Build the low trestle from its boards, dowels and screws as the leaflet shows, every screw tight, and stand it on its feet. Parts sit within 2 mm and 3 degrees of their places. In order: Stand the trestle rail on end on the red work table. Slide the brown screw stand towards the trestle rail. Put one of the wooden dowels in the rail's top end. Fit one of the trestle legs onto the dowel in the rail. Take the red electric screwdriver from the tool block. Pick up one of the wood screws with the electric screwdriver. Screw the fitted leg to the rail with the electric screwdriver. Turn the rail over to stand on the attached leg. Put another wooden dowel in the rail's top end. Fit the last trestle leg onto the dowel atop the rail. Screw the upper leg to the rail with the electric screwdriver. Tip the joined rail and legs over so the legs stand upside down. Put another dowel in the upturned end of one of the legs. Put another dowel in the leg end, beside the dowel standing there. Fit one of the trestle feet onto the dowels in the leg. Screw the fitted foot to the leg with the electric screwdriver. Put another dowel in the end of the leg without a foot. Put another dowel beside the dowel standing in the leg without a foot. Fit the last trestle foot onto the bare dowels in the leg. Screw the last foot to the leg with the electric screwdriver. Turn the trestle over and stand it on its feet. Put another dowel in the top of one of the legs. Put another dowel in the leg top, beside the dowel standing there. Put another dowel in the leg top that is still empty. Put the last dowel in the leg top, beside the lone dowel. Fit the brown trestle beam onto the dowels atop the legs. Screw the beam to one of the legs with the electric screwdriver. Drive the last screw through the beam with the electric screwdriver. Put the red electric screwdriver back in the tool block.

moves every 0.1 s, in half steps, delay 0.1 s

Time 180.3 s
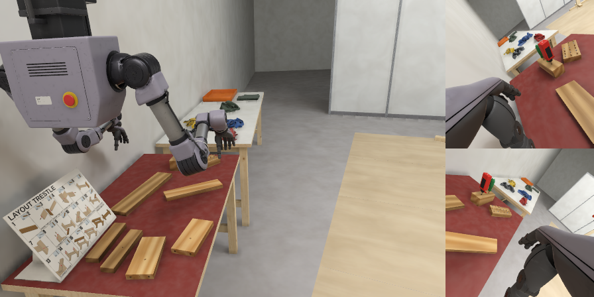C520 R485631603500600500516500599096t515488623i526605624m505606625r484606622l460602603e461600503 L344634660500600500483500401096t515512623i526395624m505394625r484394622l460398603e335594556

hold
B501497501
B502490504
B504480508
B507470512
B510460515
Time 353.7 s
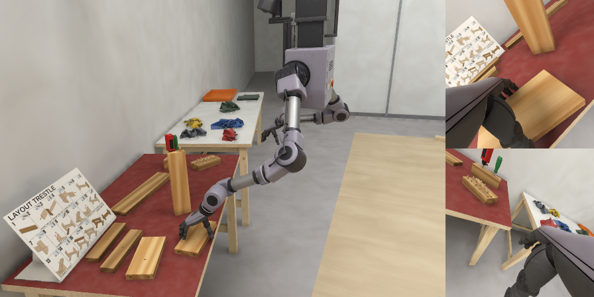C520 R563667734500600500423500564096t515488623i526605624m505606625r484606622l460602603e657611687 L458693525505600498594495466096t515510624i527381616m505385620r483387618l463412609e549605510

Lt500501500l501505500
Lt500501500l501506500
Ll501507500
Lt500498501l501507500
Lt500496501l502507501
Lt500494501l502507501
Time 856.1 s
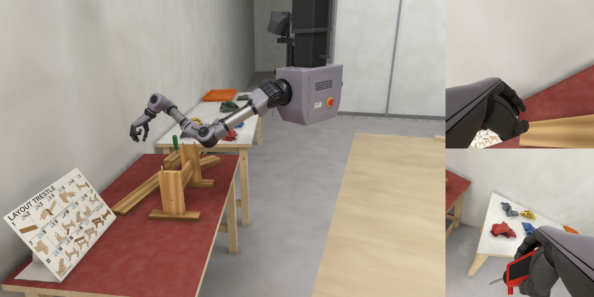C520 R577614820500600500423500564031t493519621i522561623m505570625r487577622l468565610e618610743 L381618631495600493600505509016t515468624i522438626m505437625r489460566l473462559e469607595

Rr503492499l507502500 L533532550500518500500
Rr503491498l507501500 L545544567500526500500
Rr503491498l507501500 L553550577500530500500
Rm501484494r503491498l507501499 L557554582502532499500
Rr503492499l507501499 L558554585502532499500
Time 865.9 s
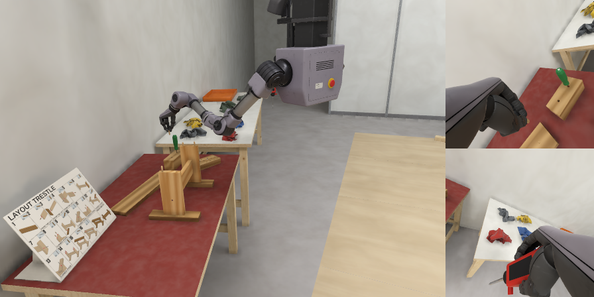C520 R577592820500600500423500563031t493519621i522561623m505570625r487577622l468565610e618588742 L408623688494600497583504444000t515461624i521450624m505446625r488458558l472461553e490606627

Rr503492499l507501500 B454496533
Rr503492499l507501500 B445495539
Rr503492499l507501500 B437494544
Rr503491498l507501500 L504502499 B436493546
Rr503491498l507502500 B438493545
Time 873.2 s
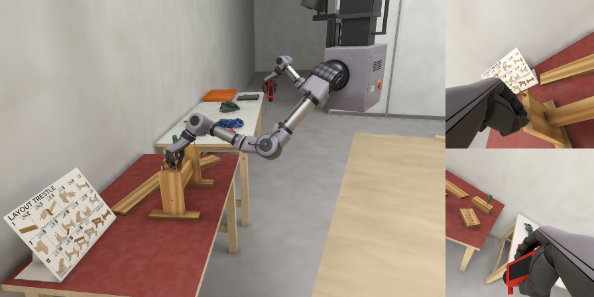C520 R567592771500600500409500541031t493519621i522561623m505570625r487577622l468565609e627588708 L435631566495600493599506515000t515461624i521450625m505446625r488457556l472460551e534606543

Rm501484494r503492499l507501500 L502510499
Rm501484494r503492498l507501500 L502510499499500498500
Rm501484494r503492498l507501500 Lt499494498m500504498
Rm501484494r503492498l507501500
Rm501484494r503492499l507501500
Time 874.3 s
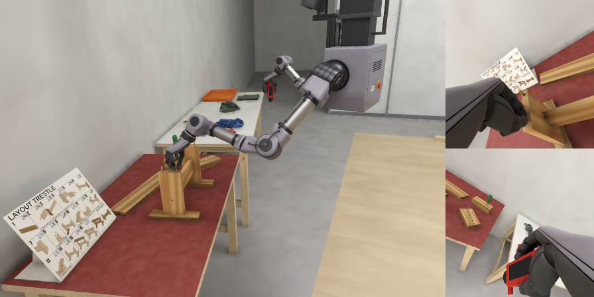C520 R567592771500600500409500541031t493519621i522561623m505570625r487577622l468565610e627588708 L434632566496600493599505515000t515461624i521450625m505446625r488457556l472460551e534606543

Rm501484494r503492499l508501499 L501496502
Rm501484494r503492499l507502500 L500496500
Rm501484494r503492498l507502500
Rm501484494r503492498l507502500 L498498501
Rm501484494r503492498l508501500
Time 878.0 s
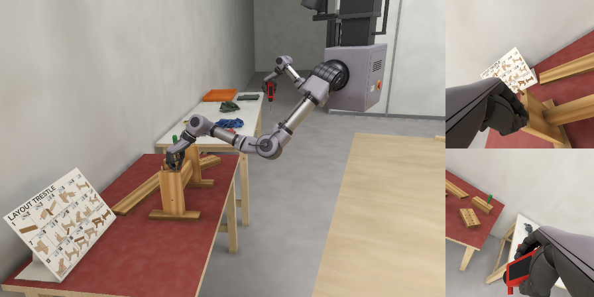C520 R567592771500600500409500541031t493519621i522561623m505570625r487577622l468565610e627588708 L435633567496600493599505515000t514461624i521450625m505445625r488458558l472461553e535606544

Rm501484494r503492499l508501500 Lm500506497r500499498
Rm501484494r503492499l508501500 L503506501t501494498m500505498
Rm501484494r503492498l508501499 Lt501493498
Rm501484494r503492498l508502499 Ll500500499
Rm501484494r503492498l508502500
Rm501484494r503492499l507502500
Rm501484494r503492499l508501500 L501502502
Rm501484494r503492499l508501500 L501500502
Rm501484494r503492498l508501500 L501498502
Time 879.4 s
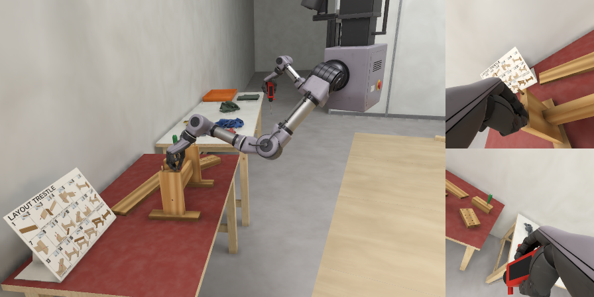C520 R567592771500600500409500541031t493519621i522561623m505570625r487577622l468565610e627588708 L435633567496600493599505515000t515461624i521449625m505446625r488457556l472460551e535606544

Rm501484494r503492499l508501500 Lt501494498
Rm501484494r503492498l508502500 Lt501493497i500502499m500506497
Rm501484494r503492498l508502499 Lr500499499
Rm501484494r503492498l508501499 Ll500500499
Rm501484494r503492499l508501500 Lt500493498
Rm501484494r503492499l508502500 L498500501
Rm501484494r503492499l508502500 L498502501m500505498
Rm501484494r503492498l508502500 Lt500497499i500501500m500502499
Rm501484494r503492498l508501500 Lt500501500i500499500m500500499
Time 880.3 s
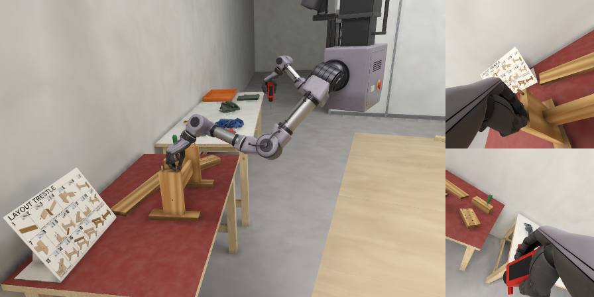C520 R567592771500600500409500541031t493519621i522561623m505570625r487577622l468565609e627588708 L435633567496600493599505515000t515461624i521450625m505446625r488457556l472460551e535606544

Rm501484494r503492499l508501500 Lm500499500
Rm501484494r503492499l508501500 Lt500501500i500499500
Rm501484494r503492499l508502500 Lt500501500i500498500m500499500
Rm501484494r503492498l508502500 Lt500502500i500497500m500498500
Rm501484494r503492498l508502500 Lt500506500i501492500m500493500r500501502l500501501
Rm501484494r503492498l508501500 Lt500506500i501491501r500501505l500501504
Rm501484494r503492499l508501499 Lt500504500m500496500r500501505l501502505
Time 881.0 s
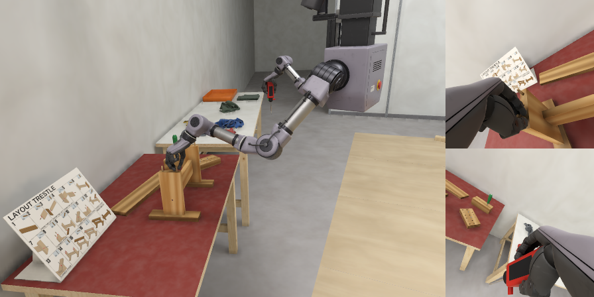C520 R567592771500600500409500541031t493519621i522561623m505570625r487577622l468565610e627588708 L435633567496600493599505515007t515465624i521445624m505441625r488457557l472460551e535606544

Rm501484494r503492499l508501499 Lr500501505l500502505
Rm501484494r503492499l508502500 Lr500501505l500501504
Rm501484494r503492498l507502500 Li500499500r500501504l500500503
Rm501484494r503492498l508502500 Ll500500502
Rm501484494r503492499l508501500
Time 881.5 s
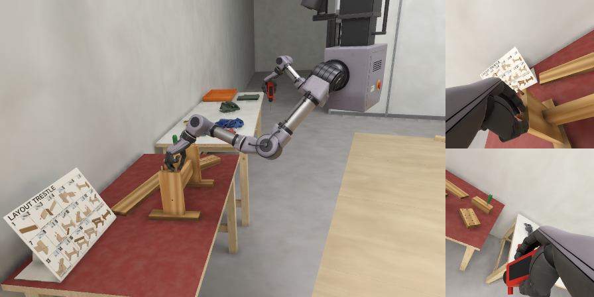C520 R567592771500600500409500541031t493519621i522561623m505570625r487577622l468565610e627588708 L435633567496600493599505515016t515469624i522438625m505437625r489459565l473462558e535606544

Rm501484494r503492499l508501500
Rm501484494r503492499l508501500 L500488500
Rm501484494r503492498l508502500 L500472500
Rm501484494r503492498l508502500 L500454500
Rm501484494r503492498l508502500 L500446500
Rm501484494r503492499l508501500 L500452500
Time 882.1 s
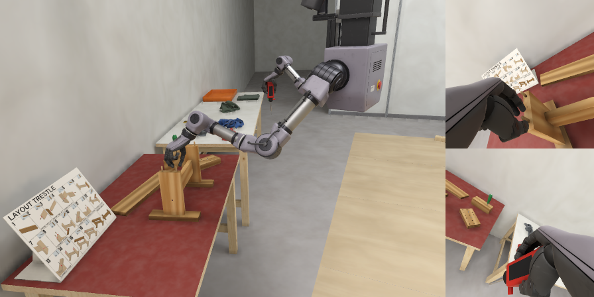C520 R567592771500600500409500541031t493519621i522561623m505570625r487577622l468565610e627588708 L435628567496600493599505515016t515469624i522438625m505437625r489460566l473463559e533605543

Rm501484494r503492499l508501499 L498464501
Rm501484494r503492499l508501499 L501484502
Rm501484494r503492499l508502500 L501494502
Rm501484494r503492498l507502500
Rm501484494r503492498l508502500
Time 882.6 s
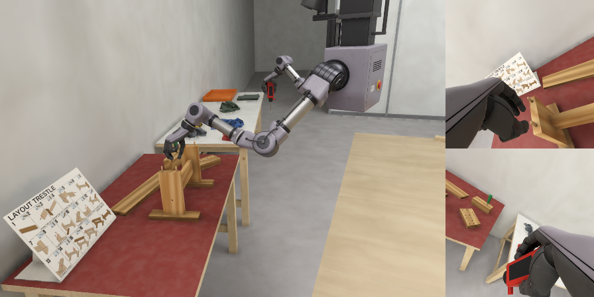C520 R567592771500600500409500541031t493519621i522561623m505570625r487577622l468565609e627588708 L435620567496600493599505515016t515469624i522438625m505437625r489460566l473463559e531603543

Rm501484494r503492498l508501500
Rm501484494r503492499l508501500 Lt500504501i501493501m500498500
Rm501484494r503492499l508501500 Lt499522503i503472500m500483501r500500509l500500503
Rm501484494r503492499l508502500 Lt500545498i505454494m500458497r499485534l500499520
Rm501484494r503492499l508502500 Lt501557485i506446482m500442485r496442546l495471543
Rm501484494r503492498l508502500 Lt501546480i505458479m500453482r493416527l485428531
Rm501484494r503492498l508501500 Lr494432503l482417499
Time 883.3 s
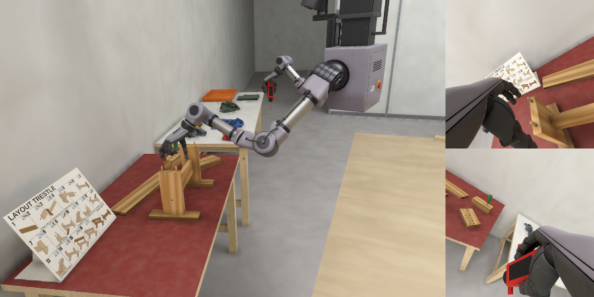C520 R567592771500600500409500541031t493519621i522561623m505570625r487577622l468565610e627588708 L435620567496600493599505515096t514512623i526391620m505396622r488442603l473459584e531603543

Rm501484494r503492498l508501500 Lm500487491r497466490l488444478
Rm501484494r503492499l508501499 Lr498485491
Rm501484494r503492499l508502499 Li500500501m500500501r500496499l500498499
R513506502500504500500m501484494r503492499l508502500 Lt500497502i499504504m500505505r500502503
R532516506500512500500m501484494r503492498l508502500 Lt500496503i499505505r500504504
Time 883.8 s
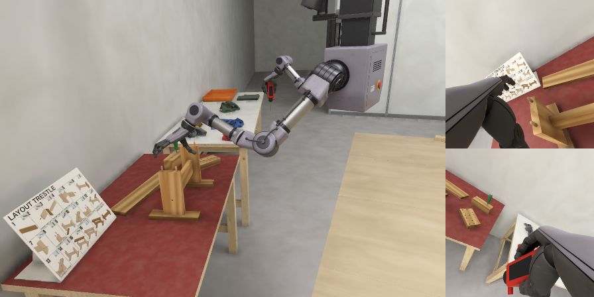C520 R567592771500600500409500541031t493519621i522561623m505570625r487577622l468565609e627588708 L435620567496600493599505515096t515537607i529368605m505367606r481370604l455377584e531603543

R555530510500522500500m501484494r503492498l508501500 Lt500495503i499506505m500504503r500503503l501503503
R573540514500528500500m501484494r503492499l508501500 Lt500498501i500502501m500501500
R586548516500532500500m501484494r503492499l508502500 Lt500500499i500501501m500501501r500500501l500499499
R588548515502534499500m501484494r503492499l508502500 Lt500499501i500501501l500500501
R591550516502536499500m501484494r503492498l508502500 Lt500496503i500503502m500502501
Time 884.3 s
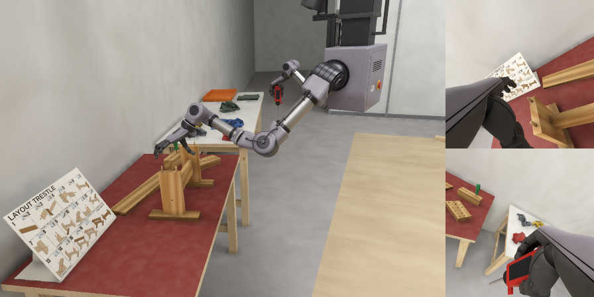C520 R581600774500600500418500558031t493519621i522561623m505570625r487577622l468565610e642597708 L435620567496600493599505515096t515533610i528374610m505373611r482374609l456380588e531603543

R590548514500534500500m501484494r503492498l508501500 Lt500499501i500501501m500501501r500501500
R593550516499534498500m501484494r503492499l508501500
R591550516499534498500t517548483m501484494r503492499l508501500
R588550515500534500500m501484494r503492499l508502500 Lt500501499
R591550516500534500500m501484494r503492498l508502500
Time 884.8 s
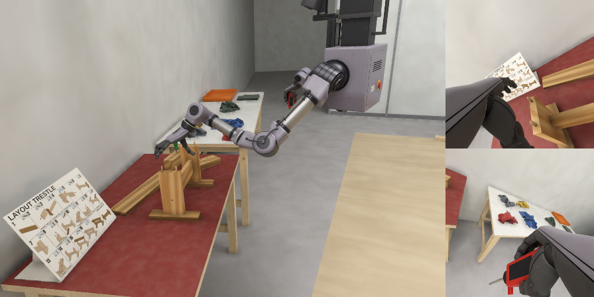C520 R605614778500600500440500580031t493519621i522561623m505570625r487577622l468565610e669602706 L435620567496600493599505515096t515531611i528375611m505374613r482375609l456381589e531603543

R591548516500534500500m501484494r503492498l508501499
R589548517500534500500m501484494r503492498l508501499
R588548515502534499500m501484494r503492499l508501500 Lm500500499
R588548515502534499500m501484494r503492499l507502500
R581544513500532500500m501484494r503492499l507502500
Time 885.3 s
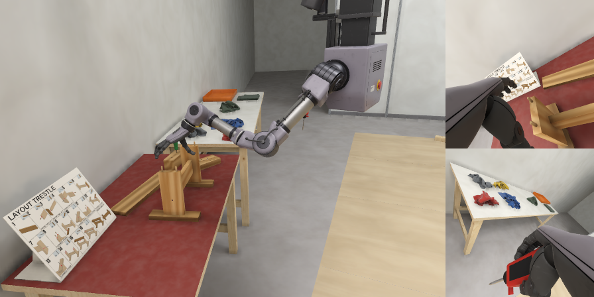C520 R628627782500600500467500595031t492519621i522561623m505570625r487577622l468565609e695596703 L435620567496600493599505515096t515532610i528375611m505374613r482375609l456381589e531603543

R572538512499528498500t519547484m501484494r503492499l507502500
R555528510499520498500m501484494r503492499l507501500
R536518506500514500500m501484494r503492499l508501500
R517508505m501484494r503492498l508501500
R507502502m501484494r503492498l508501500
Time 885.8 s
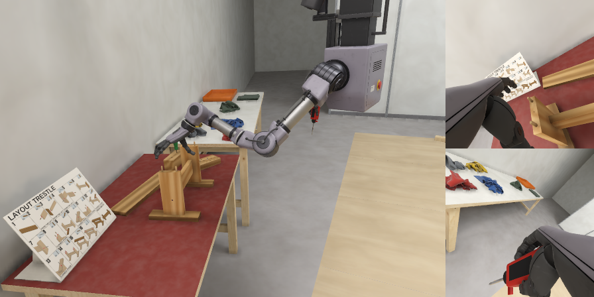C520 R645637785500600500489500599031t493519621i522561623m505570625r487577622l468565610e706589701 L435620567496600493599505515096t515532610i528375611m505374612r482375609l456381589e531603543

R500498500501500497500m501484494r503492498l508501500
Rm501484494r503492499l508501500
Rm501484494r503492499l507502500
Rm501484494r503492499l507502499
R501492502m501484494r503492498l507502499e503490501 L500494500e500494500
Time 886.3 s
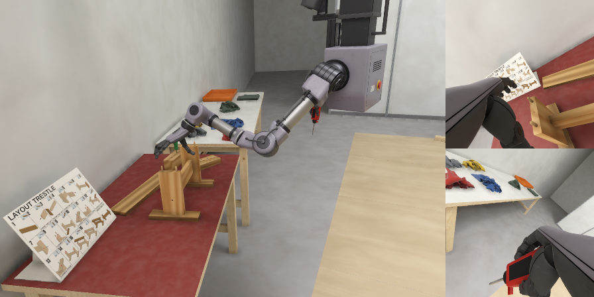C520 R645637785500600500490500599031t493519621i522561623m505570625r487577622l468565610e706589701 L435620567496600493599505515096t515532610i528375611m505374612r482375609l456381589e531603543

R501476502m501484494r503492498l508501500e503474501 L500478500e500478500
R501460502m501484494r503492498l507501500e503458501 L500460500e500462500
R500450500m501484494r503492499l508501500e503450501 L499452503e500454500
R500452500m501484494r503492499l507502500e501452502 L500454500e500454500
R500462500m501484494r503492499l507502500e497464499 L500466500e502462499
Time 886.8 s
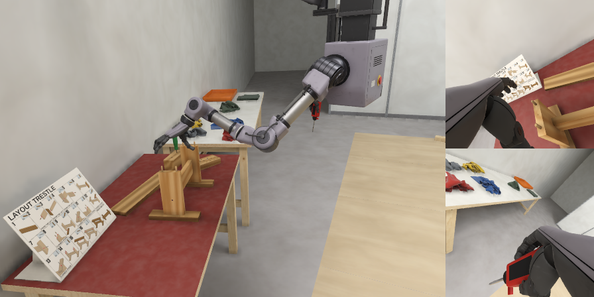C520 R645630785500600500490500599031t493519621i522561623m505570625r487577622l468565609e707582701 L435613567496600493599505515096t515532610i528375611m505374612r482375609l456381589e531596543

R501480502m501484494r503492498l507502500e497482499 L500482500e502478499
Rm501484494r503492498l508501500
R500498500m501484494r503492499l508501500
Rm501484494r503492499l508501500
Rm501484494r503492499l508502500
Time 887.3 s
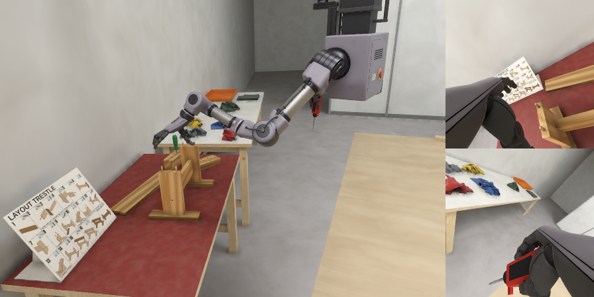C520 R646626785500600500490500599031t493519621i522561623m505570625r487577622l468565610e706578701 L435609567496600493599505515096t515532610i528375611m505374612r482375609l456381589e531591543

Rm501484494r503492498l508502500
Rm501484494r503492498l508502500 B504501500
Rm501484494r503492498l508501499 B511504499
Rm501485494r503492499l508501499 B520508498
Rm501484494r503492499l508501500 B530511497
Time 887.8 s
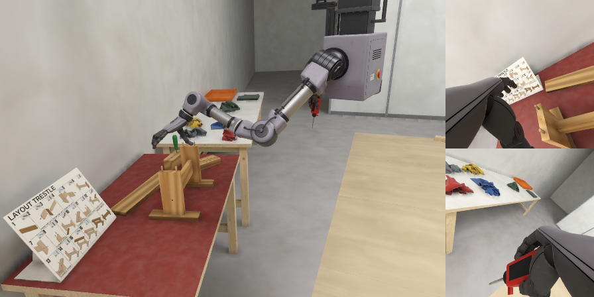C520 R643625786500600500490500599031t493519621i522561623m505570625r487577622l468565609e705578702 L432609568496600493599505515096t515532610i528375611m505374612r482375609l456381589e529591544

Rm501484494r503492499l507502500 B539514497
Rm501484494r503492498l507502500 B547517496
Rm501484494r503492498l508502500 B553520496
Rm501484494r503492498l508502500 B558521495
Rm501484494r503492499l508501500 B562523495
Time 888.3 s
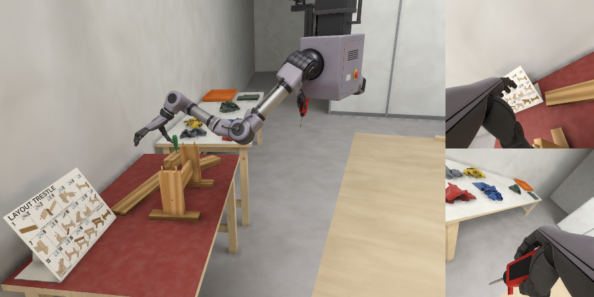C520 R623625793500600500491500600031t493519621i522561623m505570625r487577622l468565610e685578708 L409608579496600493599505514096t515532610i528375611m505374612r482375609l456381589e508591552

Rm501485494r503492499l508501500 B565524495
Rm501485494r503492499l508501500 B567525495
Rm501484494r503492498l508501500 B568525494
Rm501484494r503492498l508502500 B565524494
Rm501484494r503492499l508502500 B563523495
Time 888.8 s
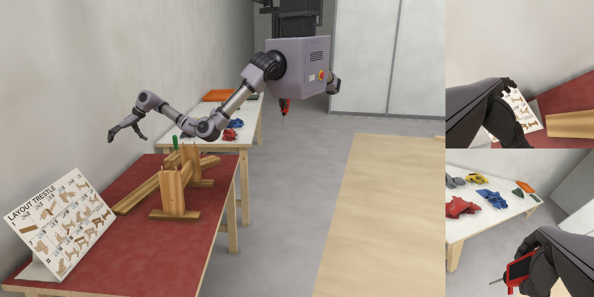C520 R592625806500600500493500600031t493519621i522561623m505570625r487577622l468565610e653578719 L374608595495600493599505512096t515532610i528375611m505374612r482375609l456381589e473591567

Rm501484494r503492499l508502499 B559521495
Rm501485494r503492499l508501499 B554520496
Rm501485494r503492498l508501500 B547518496
Rm501484494r503492498l508502500 B541515497
Rm501484494r503492498l508502500 B532511497
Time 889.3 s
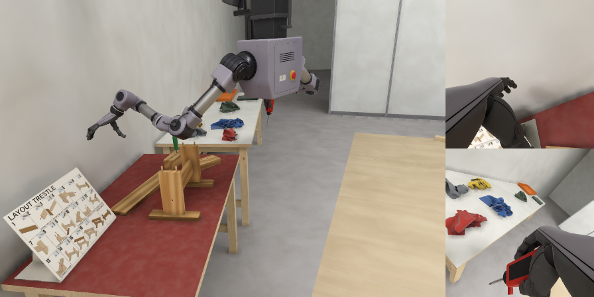C520 R566625816500600500495500600031t493519621i522561623m505570625r487577622l468565610e625578729 L345608610495600493599505510096t515532610i528375611m505374612r482375609l456381589e442591580

R504498501m501484494r503492499l508502500 B524509498
Rm501484494r503492499l508501500 B515506499
Rm501485494r503492499l508501500
Rm501485494r503492498l508501500
Rm501484494r503492498l508502500
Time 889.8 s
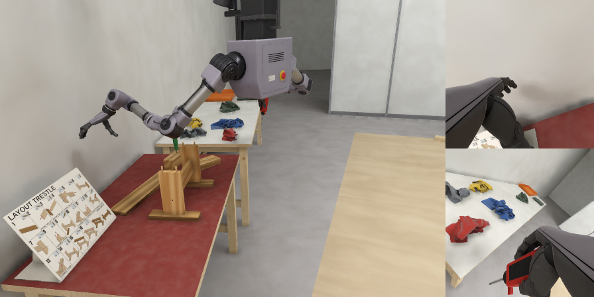C520 R559625820500600500495500600031t493519621i522561623m505570625r487577622l468565610e615578733 L336608614495600493599505510096t515532610i528375611m505374612r482375609l456381589e431591585

Rm501484494r503492498l508502500
Rm501484494r503492499l508502500
Rm501485494r503492499l508501500
Rm501485494r503492499l508501499
Rm501485494r503492499l508501499
Rm501484494r503492498l508502500
Rm501484494r503492498l507502500
Rm501484494r503492498l508502500
Rm501485494r503492499l508501500 L508514504500502500500
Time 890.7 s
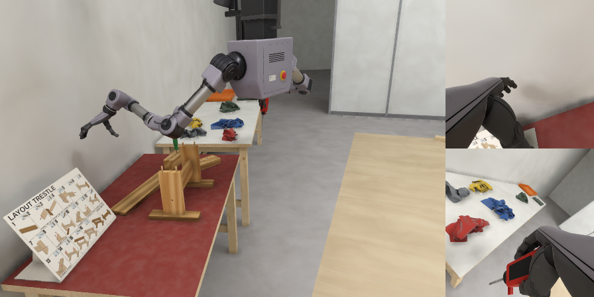C520 R559625820500600500495500600031t493519621i522561623m505570625r487577622l468565609e615578733 L337608614495600493599505510096t515532610i528375611m505374612r482375609l456381589e432591585

Rm501485494r503492499l508501500 L518532508501506497500
Rm501485494r503492499l508501500 L533558516501510497500
Rm501484494r503492498l508502500 L543574520501514497500
Rm501484494r503492498l508502500 L551590524502516495500
Rm501485494r503492498l508502500 L554592525502518495500
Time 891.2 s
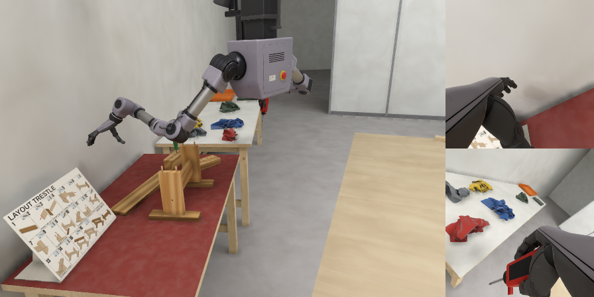C520 R559625820500600500495500600031t493519621i522561623m505570625r487577622l468565610e615578733 L344621617497600494600503501096t515532610i528375611m505374612r482375609l456381589e437596582

Rm501485494r503492499l508501500 L554594525502518495500
Rm501485494r503492499l508501500 L554592525503518497500
Rm501485494r503492499l508501499 L554592525503518497500
Rm501484494r503492498l508502499 L554592525502518495500
Rm501484494r503492498l508502500 L553592523502518495500
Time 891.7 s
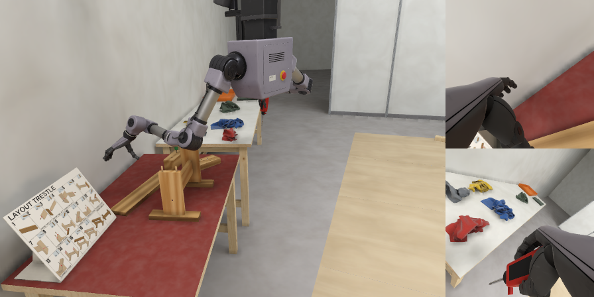C520 R559625820500600500495500600031t493519621i522561623m505570625r487577622l468564609e615578733 L358645624500600496599500485096t515532610i528375611m505374612r482375609l456381589e451605580

Rm501484494r503492498l507502500 L551592524502516495500
Rm501485494r503492499l508501500 L553592523502516495500
Rm501485494r503492499l508501500 L552590526503518497500
Rm501485494r503492499l508502500 L549582523503516497500
Rm501484494r503492499l508502500 L543574520503514497500
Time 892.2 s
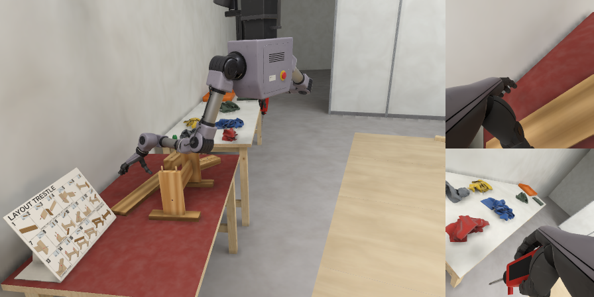C520 R559625820500600500495500600031t493519621i522561623m505570625r487577622l468565610e615578733 L372669630504600498595496470096t515532610i528375611m505374612r482375609l456381589e463611584

Rm501484494r503492498l508502500 L531554514501510497500
Rm501485494r503492498l508501500 L520536510499506498500
Rm501485494r503492498l508501500 L509518507
Rm501485494r503492499l508501500 L503506503
Rm501485494r503492499l508502500 L500500500502500499500
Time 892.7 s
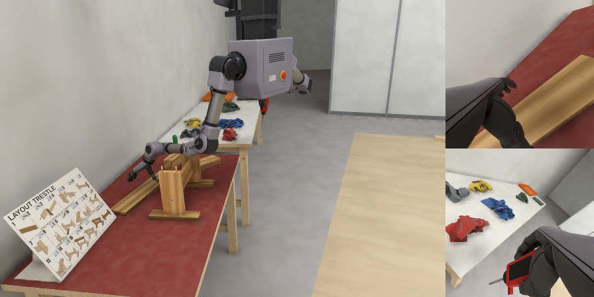C520 R559625820500600500495500600031t493519621i522561623m505570624r487577622l468565610e615578733 L378680633505600498593494464096t515532610i528375611m505374612r482375609l456381589e468614587

Rm501485494r503492499l508502499
Rm501485494r503492498l508501499
Rm501485494r503492498l508501500
Rm501485494r503492498l508502500
Rm501484494r503492499l508502500
Rm501485494r503492499l508502500
Rm501485494r503492499l508501500 L500514500
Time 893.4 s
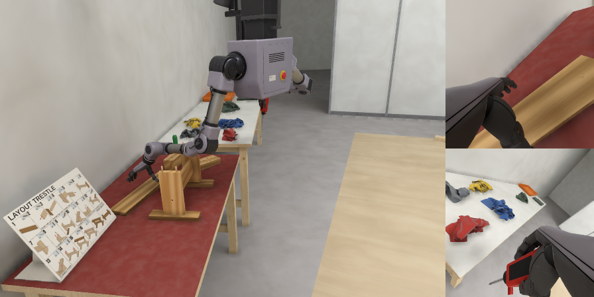C520 R559625820500600500495500600031t493519621i522561623m505570625r487577622l468565609e615578733 L378680633506600498593494464096t515532610i528375611m505374612r482375609l456381589e468614587

Rm501485494r503492499l508501500 L500534500499502503500
Rm501485494r503492498l508501500 L500552500
Rm501485494r503492498l508502500 L500560500
Rm501485494r503492498l508502500 L500552500
Rm501485494r503492499l508502500 L501534502500500500500
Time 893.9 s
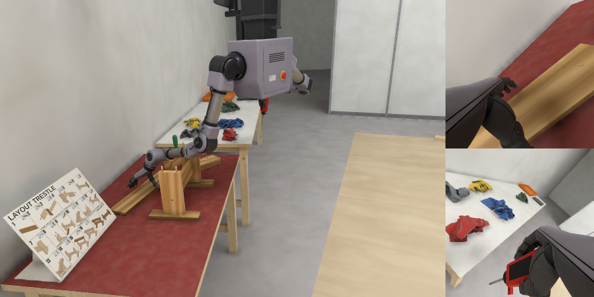C520 R559625820500600500495500600031t493519621i522561623m505570624r487577622l468565610e615578733 L378690633505600498593495463096t515532610i528375611m505374612r482375609l456381589e467614591

Rt517548483m501485494r503492499l508501500 L501516502
Rm501485494r503492499l508501499
Rm501485494r503492498l508501499
Rm501485494r503492498l508502500 L500500500t500499500i500502501l500501501
Rm501485494r503492498l507502500 Lt500497504i499505504m500503503r500504503l501504504
Rm501485494r503492499l508502500 Lt500496505i499506504m500504504r501505504l501505505
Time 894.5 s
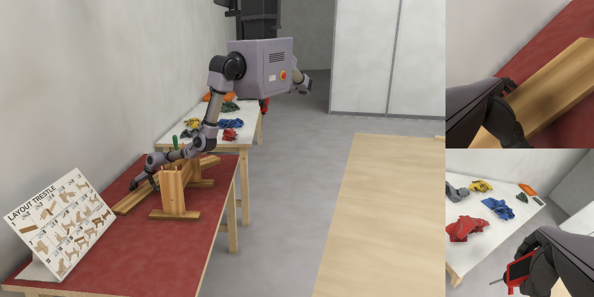C520 R559625820500600500495500600031t492519621i522561623m505570624r487577622l468565609e615578733 L378694633505600498593495463096t515532610i528375612m505374612r482375609l456381589e466613593

Rm501485494r503492499l508501500 Lt500496505i499505504m500504504l501504504
Rt519547484m501485494r503492499l508501500 Lt500496503i499505504m500505504r500504504l501505504
Rm501485494r503492499l508501500 Li500499500m500506504r500504503l501505504
Rm501485494r503492499l508501500 Lt500497501i500499499m500506504r501505504l501505503
Rm501485494r503492499l508502500 Lm500505503r501506504l501505503
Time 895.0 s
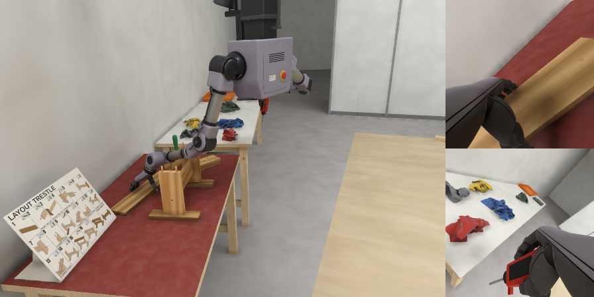C520 R559625820500600500495500600031t493519621i522561623m505570624r487577622l468565610e615578733 L378693633505600498593495463096t515526617i527381617m505381618r483381615l458389597e466613593

Rm501485494r503492498l508502500 Lt500498500m500501500r501506503l501504503
Rm501485494r503492498l508502500 Lt500497500m500500499r500501500l501504503
Rm501485494r503492498l508501500 Lt500496501l501503503
Rm501485494r503492499l508501499 Lt500495503l501504503
Rm501485494r503492499l508501499 Lt500495503
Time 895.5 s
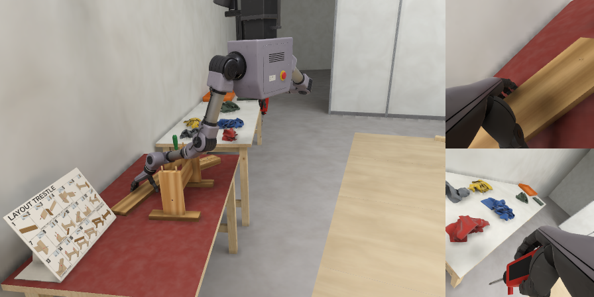C520 R559625820500600500495500600031t493519621i522561623m505570624r487577622l468565610e615578733 L378693633505600498593495463096t515521618i528380615m505382619r483384616l460396602e466613593

Rm501485494r503492499l508502500 Ll501504502
Rm501485494r503492498l507502500 Lt500502499l501503502
Rm501485494r503492498l507502500
Rm501485494r503492498l508501500 Ll500500501
Rm501485494r503492499l508501500 Lt500500499
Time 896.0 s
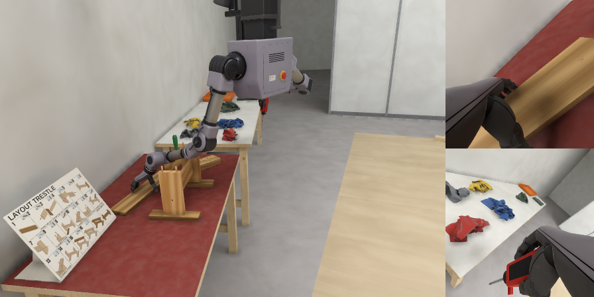C520 R559625820500600500495500600031t493519621i522561623m505570624r487577622l468565609e615578733 L378694633505600498593495463096t515519620i528380615m505382618r483383616l461401605e466613593

Rm501485494r503492499l508501500 Ll501502501
Rm501485494r503492499l508502500 Lt500496502l501504502
Rm501485494r503492498l508502500 Ll501504502
Rm501485494r503492498l508502500 Ll501504502
Rm501485494r503492499l508501500 Lt500497502l501504502
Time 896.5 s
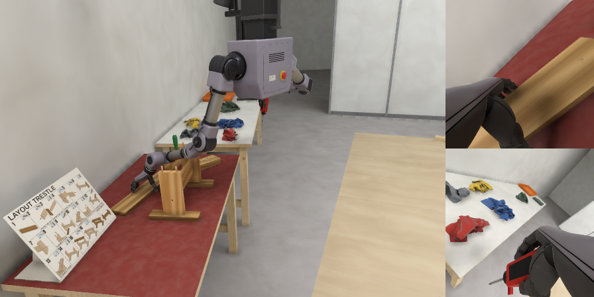C520 R559625820500600500495500600031t493519621i522561623m505570624r487577622l468565610e615578733 L378693633505600498593495463096t515517620i528380615m505382618r483383616l462405607e466613593

Rm501485494r503492499l508501499 Lt500497502l501504502
Rm501485494r503492499l508501499 Lt500496502l501504502
Rm501485494r503492498l508502500 Lt500494502l501504501
Rm501485494r503492498l507502500 Ll501504501
Rm501485494r503492498l508502500 Ll501504501
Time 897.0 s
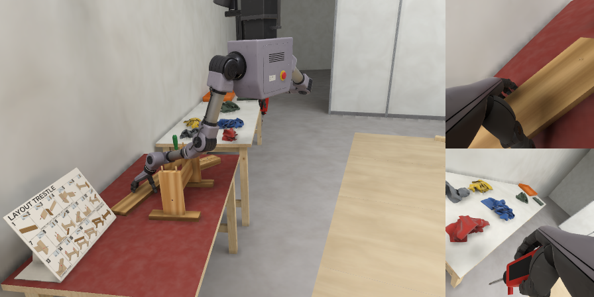C520 R559625820500600500495500600031t493519621i522561623m505570624r487577622l468565609e615578733 L378693633504600498593495463096t516512623i528380615m505382619r483384616l463410609e466613593

Rm501485494r503492499l508501500 Ll501504500
Rm501485494r503492499l508501500 Ll501503500
Rm501485494r503492499l508501500 Ll500501499
Rm501485494r503492498l508502500 Ll500500499
Rm501485494r503492498l508502500 Lt499503499i500502501l498491497
Rm501485494r503492498l508502500 Lt500489502i500508503m500504501r500502501l494475488
